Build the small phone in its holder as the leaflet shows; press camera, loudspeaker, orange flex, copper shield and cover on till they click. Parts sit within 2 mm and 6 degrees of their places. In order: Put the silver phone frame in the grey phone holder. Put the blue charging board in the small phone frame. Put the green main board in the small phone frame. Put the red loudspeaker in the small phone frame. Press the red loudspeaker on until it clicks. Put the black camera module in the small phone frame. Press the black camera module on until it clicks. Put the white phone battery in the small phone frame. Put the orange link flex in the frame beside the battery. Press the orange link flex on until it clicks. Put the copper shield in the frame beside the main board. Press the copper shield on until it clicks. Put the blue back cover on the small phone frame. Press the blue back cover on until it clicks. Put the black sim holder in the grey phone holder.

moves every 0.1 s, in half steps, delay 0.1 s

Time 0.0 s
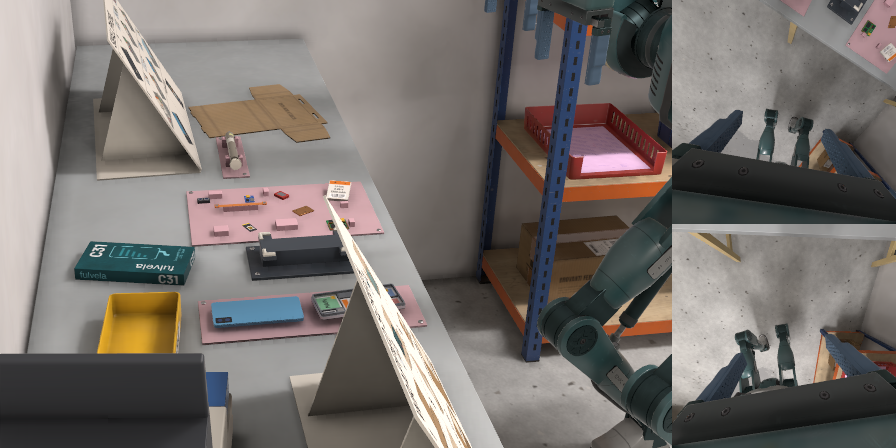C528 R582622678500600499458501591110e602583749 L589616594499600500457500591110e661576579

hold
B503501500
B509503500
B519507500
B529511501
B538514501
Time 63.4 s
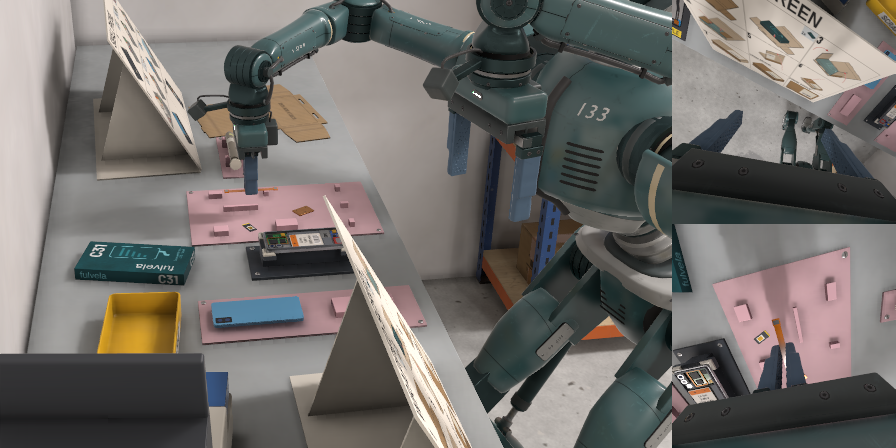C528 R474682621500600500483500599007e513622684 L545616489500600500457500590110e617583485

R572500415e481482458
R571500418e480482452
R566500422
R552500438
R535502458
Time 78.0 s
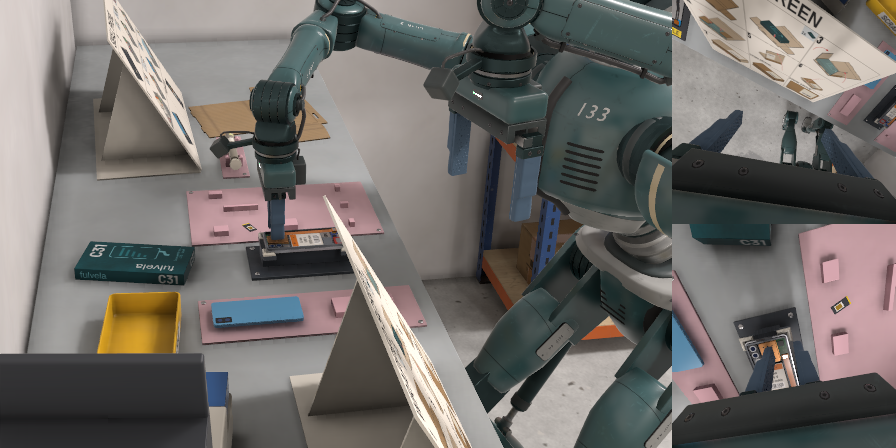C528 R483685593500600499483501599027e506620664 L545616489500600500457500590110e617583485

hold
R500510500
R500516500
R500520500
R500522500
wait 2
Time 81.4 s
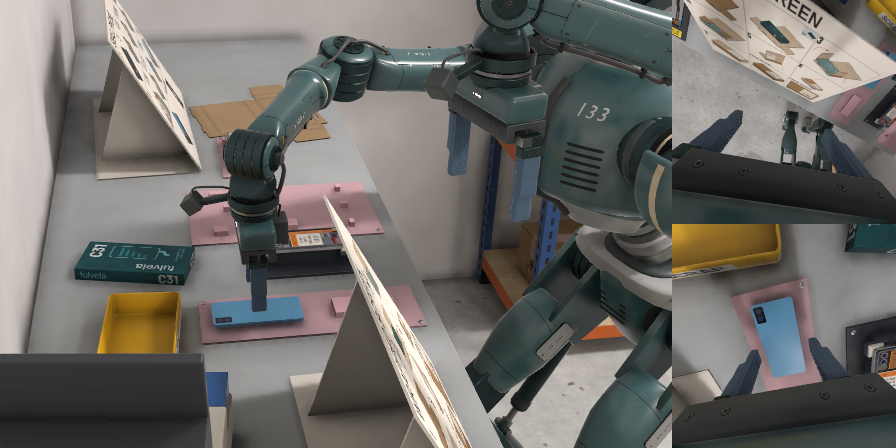C528 R478688548500600500483500599067e508626616 L545616489500600500457500590110e617583485

hold
hold
R500500500
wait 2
R502508499
R502516499
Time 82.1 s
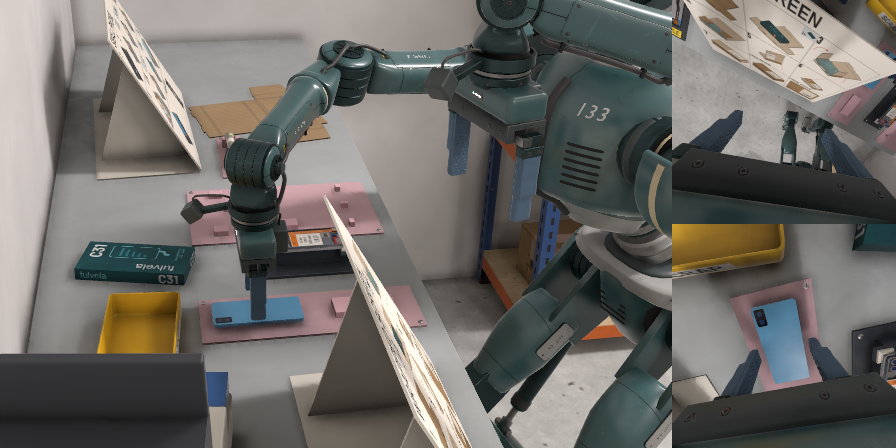C528 R478689547500600500483500599067e507626617 L545616489500600500457500590110e617583485

R500518500
R500514500
R500510500
R500506500
hold
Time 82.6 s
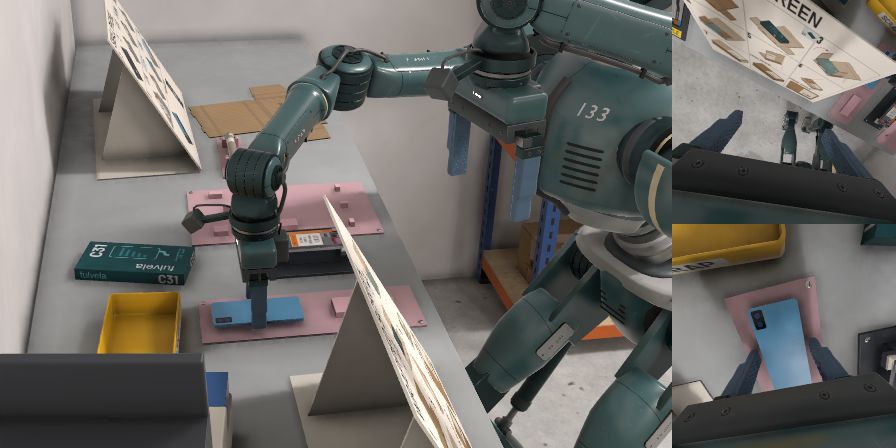C528 R478693547500600500483500599067e507628616 L545616489500600500457500590110e617583485

hold
R500500500500500500488
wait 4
R500500500500500500495
hold
hold
R501482502
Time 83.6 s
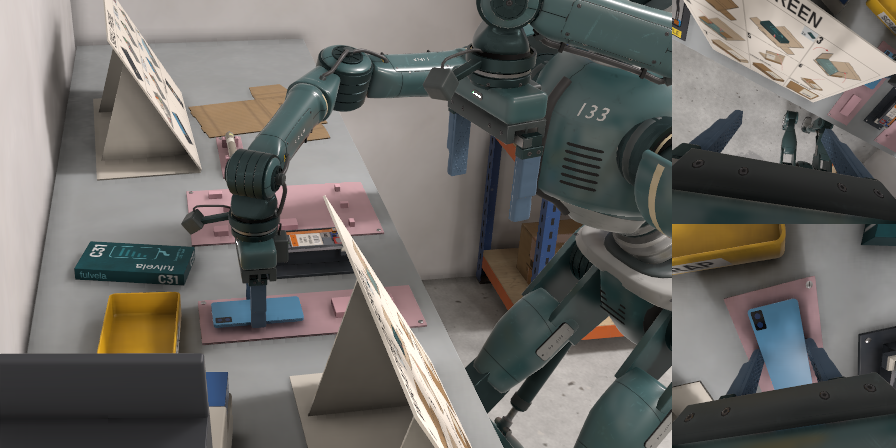C528 R478693547500600500483500599058e507628616 L545616489500600500457500590110e617583485

R504464507
R511448526
R518444549
R526458574e484458589
R535478592e487466607
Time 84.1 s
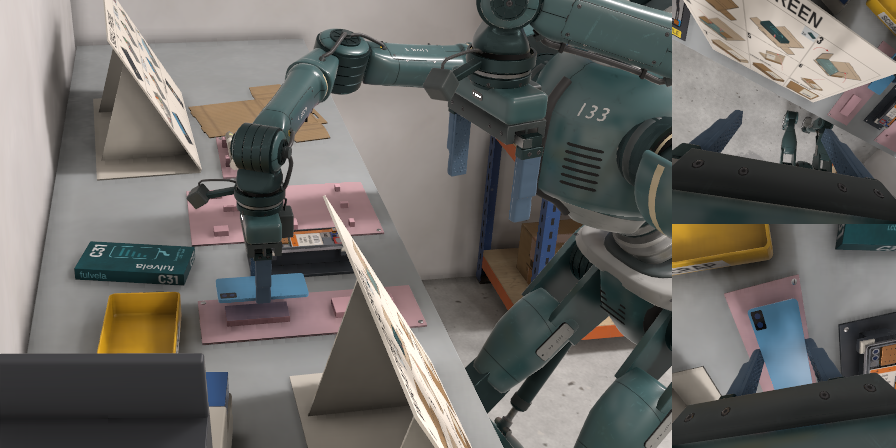C528 R481682554499600500483500599058e505620629 L545616489500600500457500590110e617583485

R540494603e491478612
R541500605e498486613
R539502601
R536502594
R528500573
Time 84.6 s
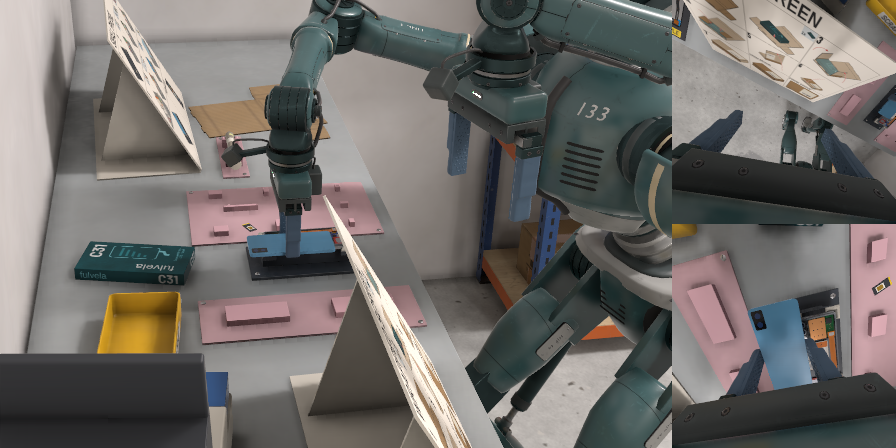C528 R491681581499600499483500599058e505616657 L545616489500600500457500590110e617583485

R519502551
R510506524
R504508507
R500508500
R500508500
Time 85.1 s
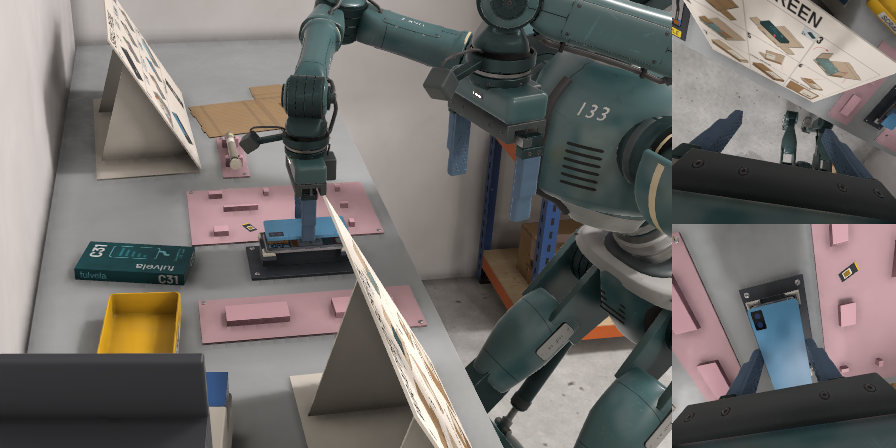C528 R495682590500600500483500599058e506617664 L545616489500600500457500590110e617583485

hold
hold
hold
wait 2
R497504499
R497510499
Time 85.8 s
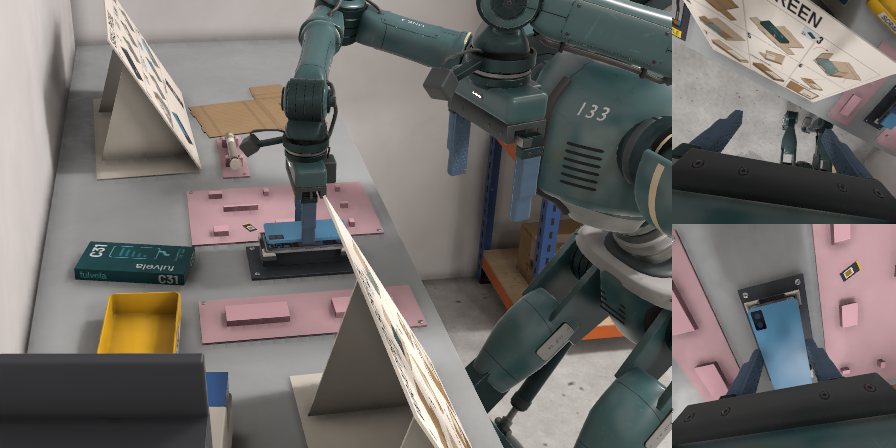C528 R494683590500600500483500599058e506617664 L545616489500600500457500590110e617583485

R499512498
R500512500
R500510500
R500506500
hold
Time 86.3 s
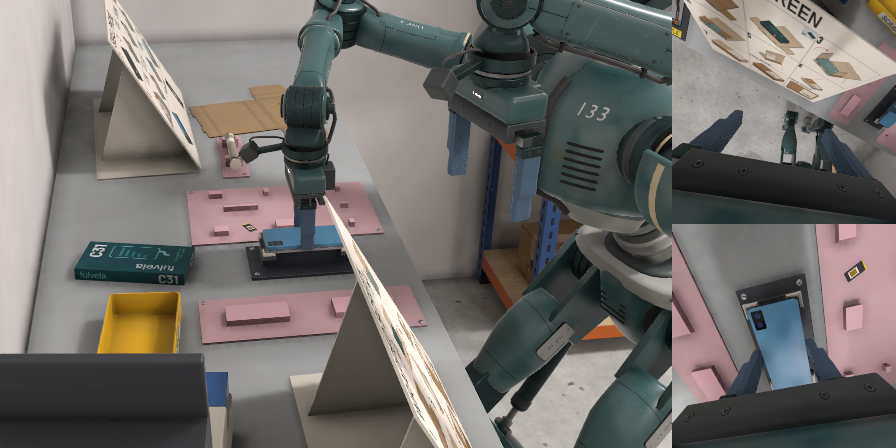C528 R494685590500600500483500599058e505619663 L545616489500600500457500590110e617583485

hold
R500502500500500500510
R500502500500500500505
hold
hold
R500494500
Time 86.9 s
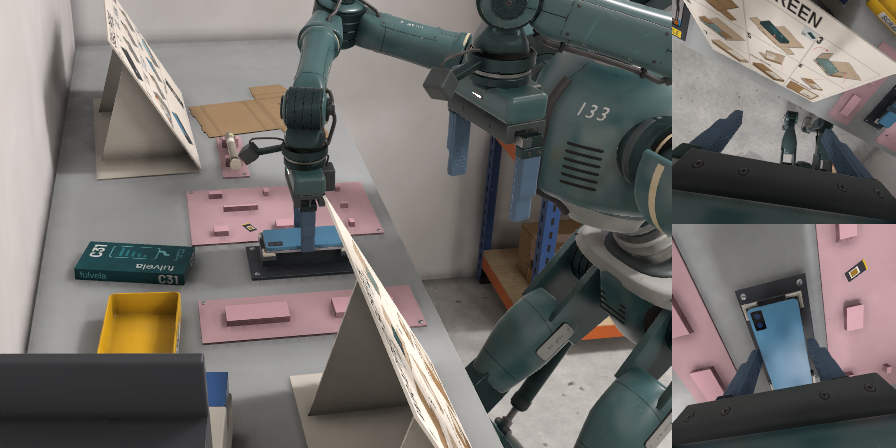C528 R494686590500600500483500599063e505619663 L545616489500600500457500590110e617583485

R500488500
R500486500
hold
hold
hold
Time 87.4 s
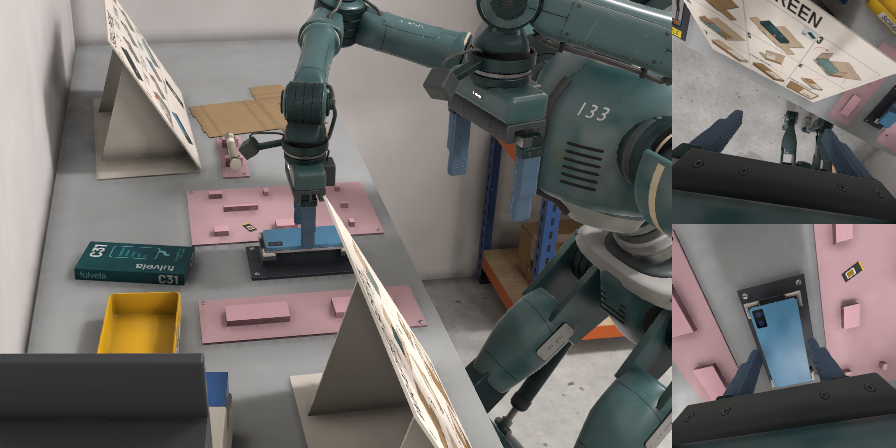C528 R494683590500600500483500599063e506618663 L545616489500600500457500590110e617583485

R500500500500500500460
R500500500500500500460
R500500500500500500460
R500500500500500500468
hold
hold
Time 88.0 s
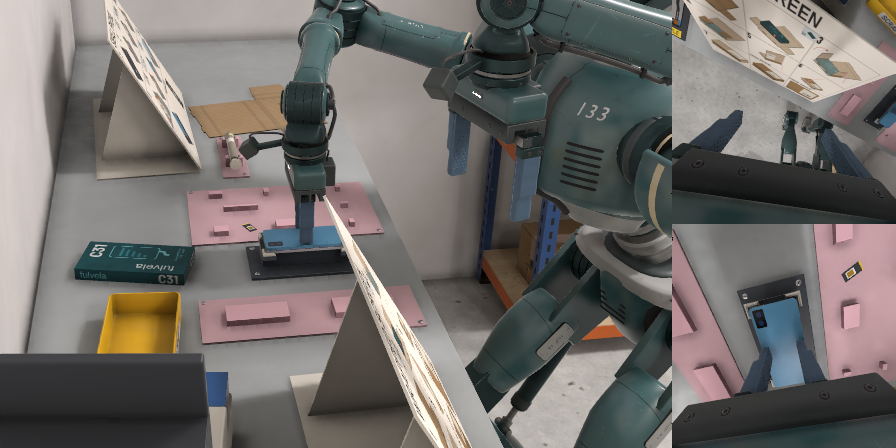C528 R494683590500600500483500599026e506618663 L545616489500600500457500590110e617583485

hold
hold
R500502500
R503504501
R503506501
R500506500
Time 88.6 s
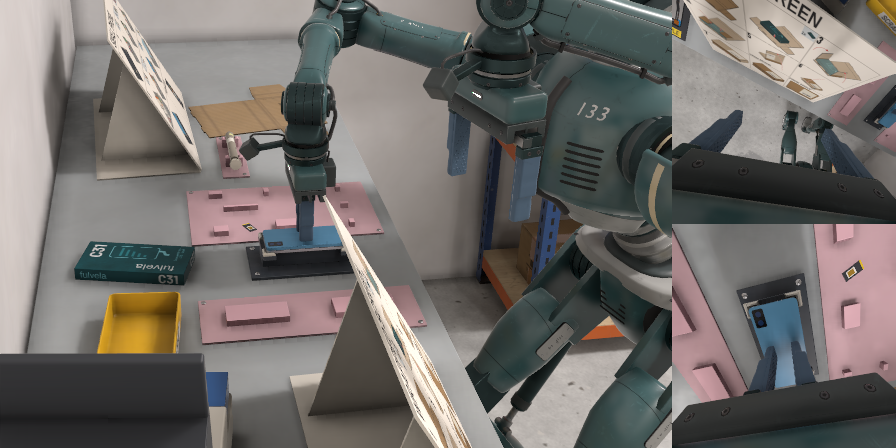C528 R495684590500600500483500599021e506618664 L545616489500600500457500590110e617583485

R500506500
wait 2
R500510500
R500516500
R500520500
R501522502
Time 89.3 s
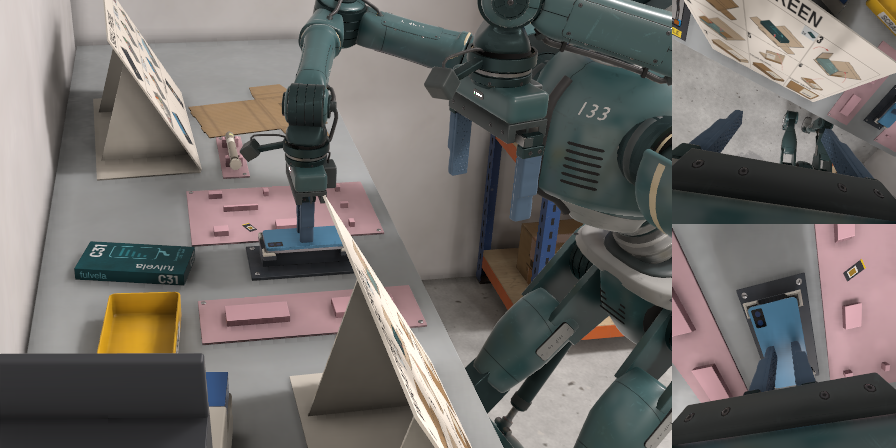C528 R495685590499600500483500599021e506619664 L545616489499600500457500590110e617583485

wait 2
R500508500
R497496504502502499500
R488488513502514499500
R476484528500532500500e509488522
R457490548500554500500
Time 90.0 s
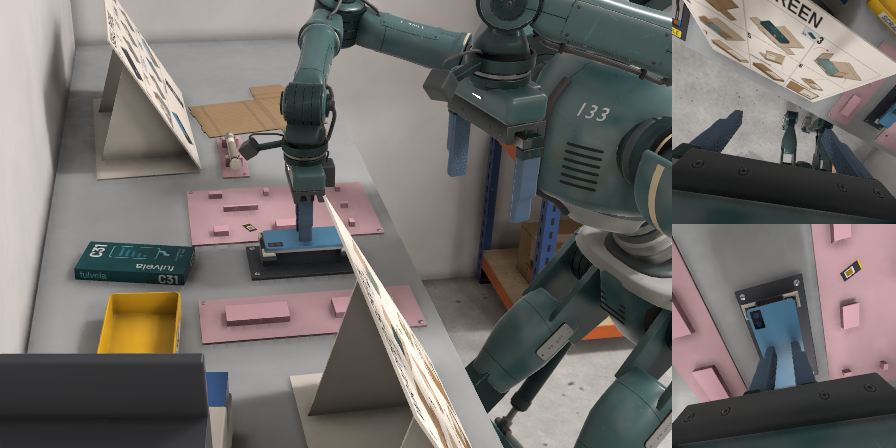C528 R493683591500600500490500599021e506618666 L545616489500600500457500590110e617583485

R441496565500574500500
R433500576501586502500
R432500579501588502500
R436504572501584502500e516502537
R442510567501576502500
